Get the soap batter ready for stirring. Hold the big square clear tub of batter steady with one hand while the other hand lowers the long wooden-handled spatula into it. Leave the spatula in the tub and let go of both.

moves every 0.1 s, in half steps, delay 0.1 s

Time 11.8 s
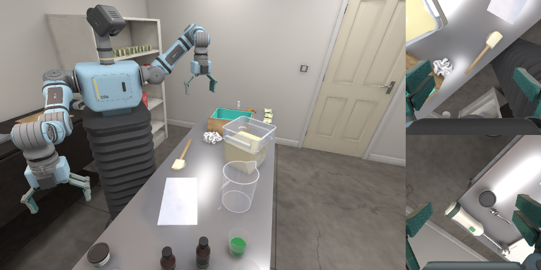C529 R399620352500600500590500544120e373582403 L498574482500600500410500456120e486515541

hold
L502506502502502500500
L507530503506506501500
L516570507513514501500
L522614516521524502500
L520652524523536501500
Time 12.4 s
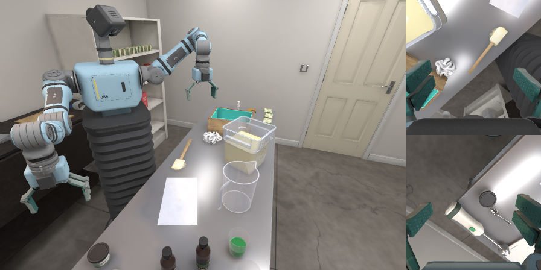C529 R398620352500600500590500544120e373582403 L501589484499600509406502466120e495523537

L506678536521542504500
L479690547518546506500
L451684557510544510500
L425670563502542512500e513640530
L409642562494534511500e493624542
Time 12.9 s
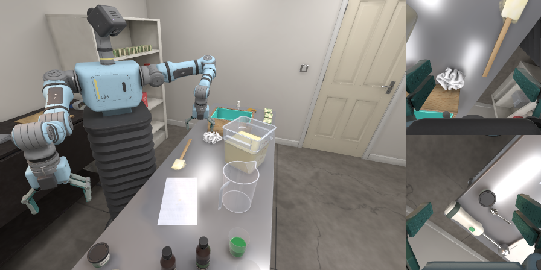C529 R399620352500600500590500544120e373582403 L496634495497597523400496501120e507551536

L409604554492524510500e475602554
L425568540491514508500e470574549
L445544530493508508500e475548536
L470520514e486522519
Le495506507
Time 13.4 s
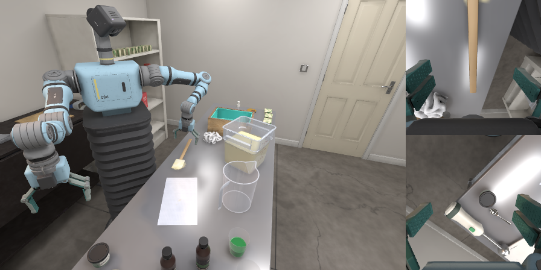C529 R399620352500600500590500544120e373582403 L476656507493598517402489519120e501577548

L498500500
hold
hold
L498518502493500497460
L499538504489500494460
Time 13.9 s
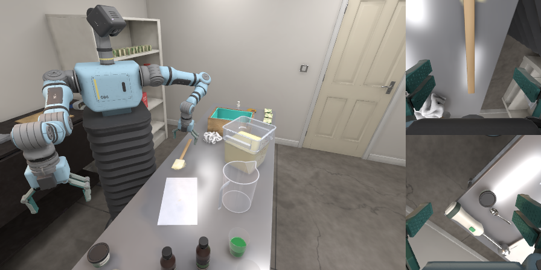C529 R399620352500600500590500544120e373582403 L476658507493598516402490519120e500577549

L498544502487500495460
L498542500485500495460
L498536500486498493460
L500530498488498492474
L500524498489500494500
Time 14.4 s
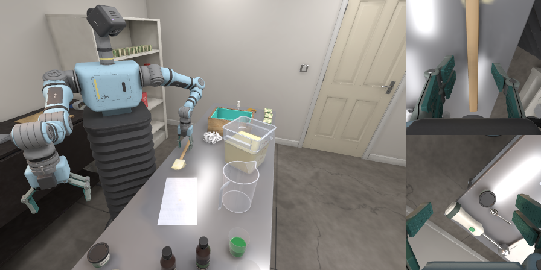C529 R399620352500600500590500544120e373582403 L476668507498600505402497519052e492586557

L500520500491500496500
L500512500
hold
hold
hold
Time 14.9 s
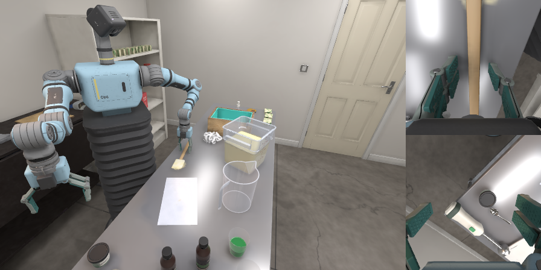C529 R399620352500600500590500544120e373582403 L476671507500600500402500519050e487590561

L498498500500500500460
L498498500500500500460
L500500500500500500460
L500500500500500500466
L500500500
hold
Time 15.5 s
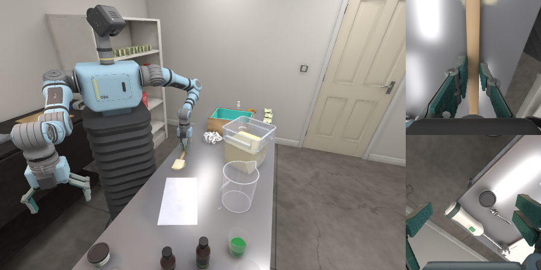C529 R399620352500600500590500544120e373582403 L476671507500600500402500519019e487589561

R509494506505504497460 L507488496503502495500
R524484517514514489460 L520464490511506485500
R536478527523520485460 L540452477515508474500
R539474531525522482460 L560456465511510465500
R540472532525522482469 L572464454504510460500
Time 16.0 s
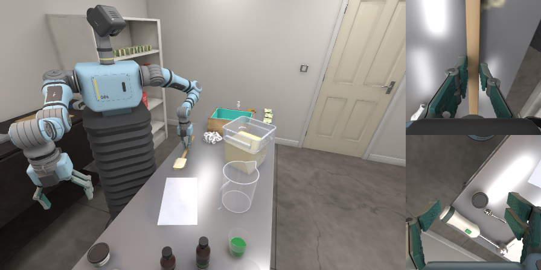C529 R403618356507599509593491536091e374576402 L480665505510599506403508523019e486594558

R538470533527522482500 L575470447498508460500
R538468533527522482500 L568472443495508458500
R538466535527522482500 L557470441495508456500
R536466533529520484500 L544464446495508458500
R535464531529520484500 L533456454499506457500
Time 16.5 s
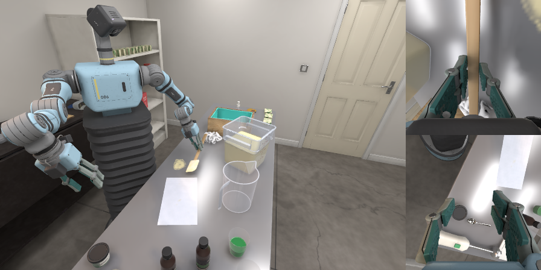C529 R414610364525593528595471512061e374569401 L498657490543590504413540530019e473617547

R535462531529520484500 L527444464503504456500
R535460531529520484500 L527432472509504457500
R535460531532520485500 L526422478516502460500
R535458531532520485500 L529408482521500463500
R534458527532518485500 L533400481525498466500
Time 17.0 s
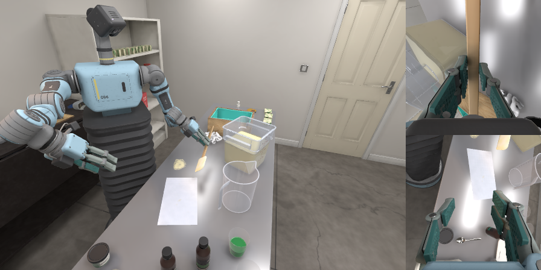C529 R424600373543578545590459486061e374564401 L506641481571570505434565537019e454633527

R536458525534518485500 L536394478526498470500
R536456523534518487500 L537394474527496474500
R536454523534516487500 L541396471530494475500
R538454523534516487500 L540404467532492477500
R537456519534516487500 L533418464532490479500
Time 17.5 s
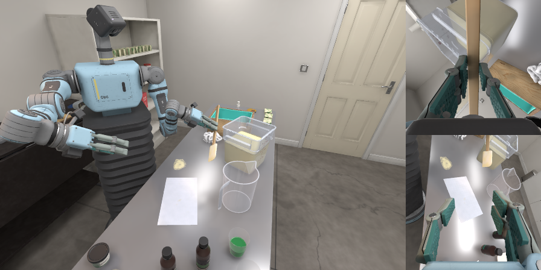C529 R434588379559558556581457459061e374564401 L516614474585548522448568552019e454632498

R536454517534514487500 L524430458535490480500
R538454514534514487500 L517440454536492484500
R538452514534514487500 L512448448536492484500
R537452513534514487500 L504454444536494484500
R539450510536514486500 L498458441537496484500
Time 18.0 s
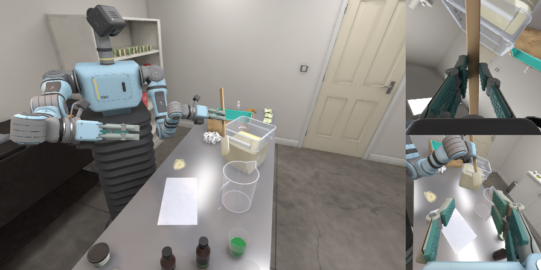C529 R444576384572533561569465437061e375566402 L522596463587525543451557566019e453624477

R539452508536514488500 L491460440537498484500
R536452507534512489500 L487462439536498484500
R536452507534512487500 L481462441536498484500
R538452504534512487500 L477464439535498482500
R538452504536512488500 L473464438535498480500
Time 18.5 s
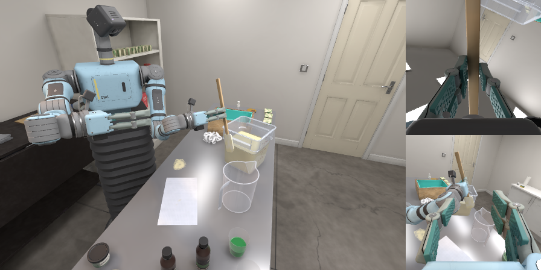C529 R455561386582504557557483420061e379572404 L519584446585493552454537581019e447615464

R537452502536512488500 L473466438535498480500
R537450500536512486500 L470466437535498482500
R537450500536510486500 L468466435537498482500
R535450501534510489500 L468468435535498480500
R527462500529510490500 L466468436537498480500
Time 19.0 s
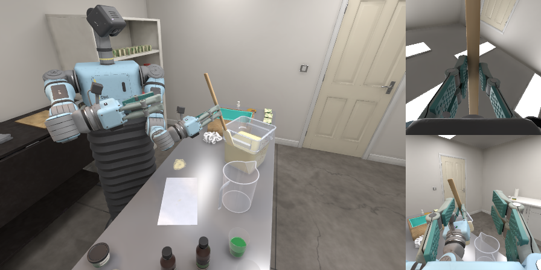C529 R464549387585481549550502413061e383576407 L512576430580466549455519587019e446610458

R513482501 L468468435537500480500
R504496499505502497500 L466468436537500480500
R500500498 L466468438535498480500
L469470439533498483500
L472474447531498483500
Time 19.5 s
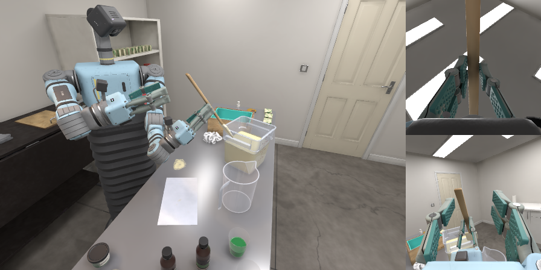C529 R468544387586472542547511412061e385578410 L502568414571439535455499589019e447600452

L480482461524500487500
L490490482
hold
hold
hold
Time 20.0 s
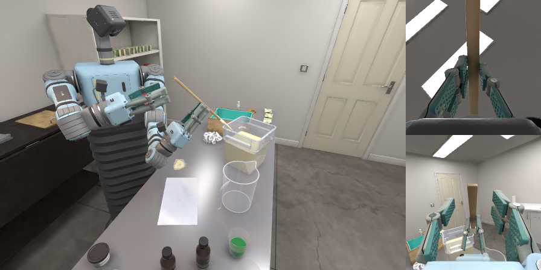C529 R468545387586472542547511412061e385578410 L498564405565428525454489588019e448596449

R521492512
R544486523
R553484528498500500500
R546486525
R537488519
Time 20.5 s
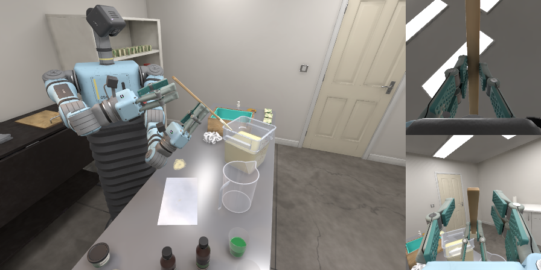C529 R476542391586471543547511412061e390571412 L498564405565428525454489588019e448595449

R527490513500502502500
R513494503
R504498499
hold
R500500500500500500460
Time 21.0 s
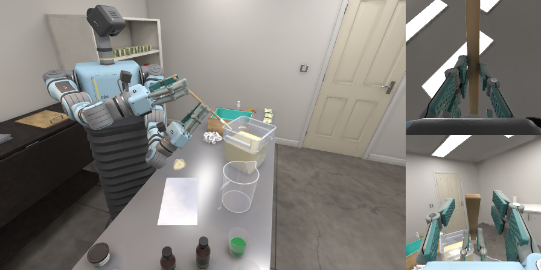C529 R481540393586472542546511412061e392567413 L498564405565428525454489588019e448596449

R500500502500500500460
R500498502500500500460 L500500502
R500498502500500500460
R498500500500500500472
hold
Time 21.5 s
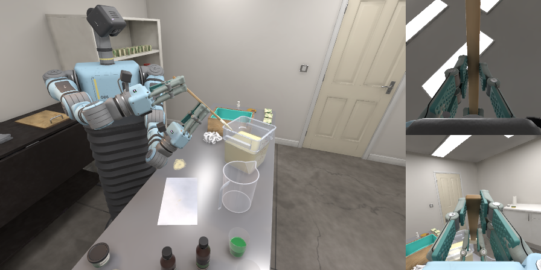C529 R481540393586472542547511412020e392567413 L498565405565428525454489588019e448596449

hold
R500500500
hold
hold
L500498500500500500531
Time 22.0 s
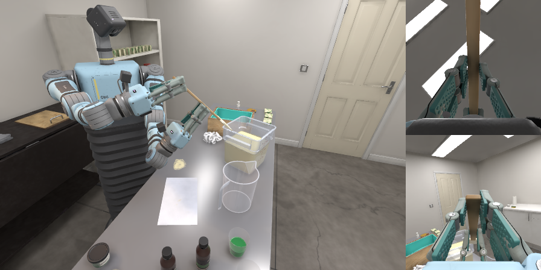C529 R481540393586472542547511412020e392567413 L498565405565428525454489588019e448596449

hold
hold
hold
hold
hold
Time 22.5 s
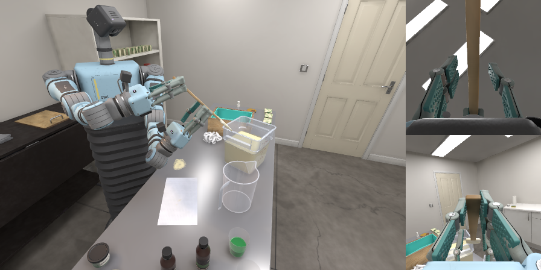C529 R481540393586472542546511412020e392567413 L498564405565428525454488588050e448595449

L504514509497500503500
L512538520494500509500
L523564532491500516500
L529582541488500521500
L532590546487498525500
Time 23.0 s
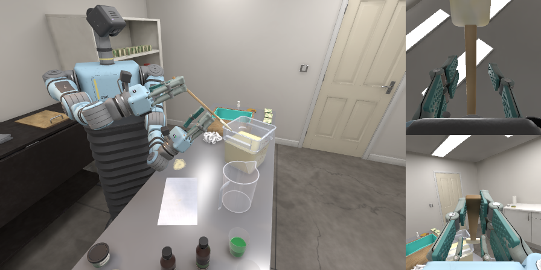C529 R481540393586472542546511412020e392567413 L502574410570435528455489589050e448599451

L535592548487498527500
L537592551485498528500
L539590557483498528500
L542582563480496529500
L549572569478496529500
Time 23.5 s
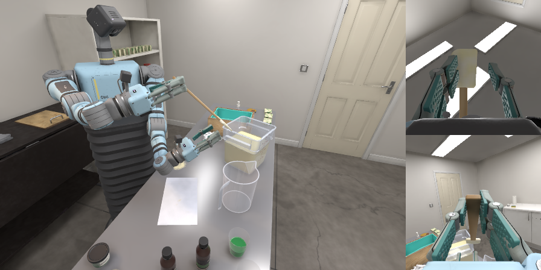C529 R481540393586472542546511412020e392567413 L512598424583457536456490589050e447610459

L557556576476496530500
L560536581475496528500
L563516587472496524500
L564498589472498520500
L561488587471500518500
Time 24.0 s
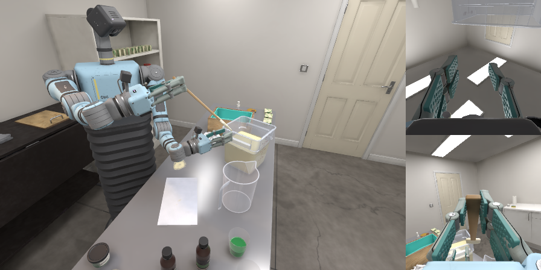C529 R481540393586472542546511412020e392567413 L530608448589490545455501589050e453623476

L561482585469498519500
L564482578470498521500
L563484564472500522500
L564488552472502524500
L563490538473506526500
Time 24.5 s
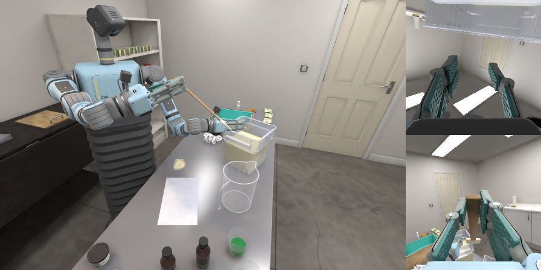C529 R481540393586472542546511412020e392567413 L545605465589516543454515588050e468624487

L562492530473506528500
L558494524476506530500
L554494523476506532500
L548494525476504532500
L541494528476502534500
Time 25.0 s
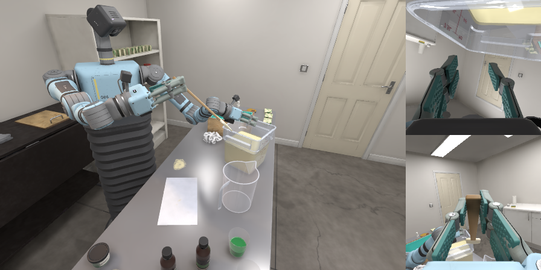C529 R481540393586472542546511412020e392567413 L561604473582547532454522586050e490611499

L531496530478502533500
L524496534478500533500
L516494536478500533500
L507494533478500533500
L501494533478498531500
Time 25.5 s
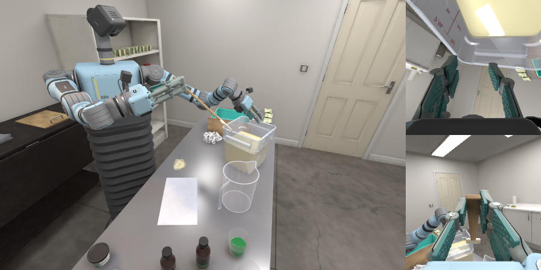C529 R481540393586472542546511412020e392567413 L568604481564574521447523581050e503595511

L496496531478498533500
L492498530478498533500
L486498530480498533500
L482500530482498532500
L480502531481496535500
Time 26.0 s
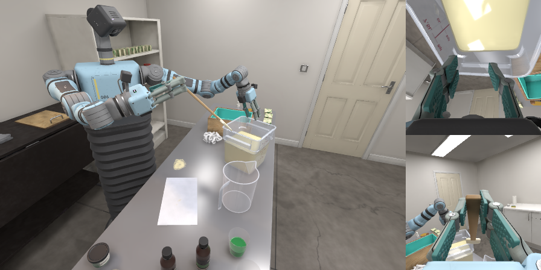C529 R481540393586472542546511412020e392567413 L566604489538592506439521576050e508582522

L478506529481496535500
L473508528483496534500
L471510529484496532500
L469512527485496534500
L469514527483494534500
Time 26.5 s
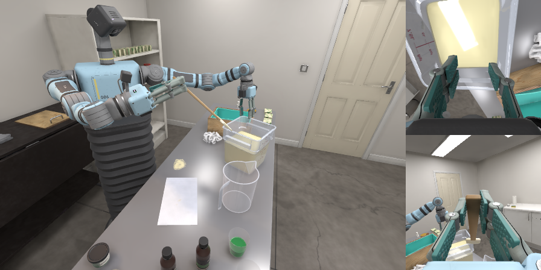C529 R481540393586472542546511412020e392567413 L559607497505599489430511571050e508573531

L467514527483494534500
L467514527484494532500
L474512520489496525500
L486506509495498513500
L494500501
